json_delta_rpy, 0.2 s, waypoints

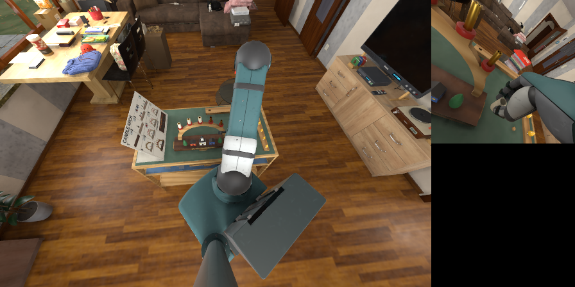R 336 -293 913, 0 -1 -100, 66 -75 1, 12, tips 15 35 124, 24 62 125, 6 61 125. Base. Camera -8 131 1709, 38 -31 -87, -63 -77 0

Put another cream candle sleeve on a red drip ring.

{"arm": {"position": {"x": 25.7, "y": 8.6, "z": 50.7}, "rotation": {"roll": 0.7, "pitch": 0.0, "yaw": 3.1}, "grip": 0.00, "thumb": {"thumb_x": 0.9, "thumb_y": 9.9, "thumb_z": -2.9}, "index": {"index_x": -0.7, "index_y": -4.6, "index_z": -1.4}, "middle": {"middle_x": -0.5, "middle_y": -4.2, "middle_z": -1.9}}}
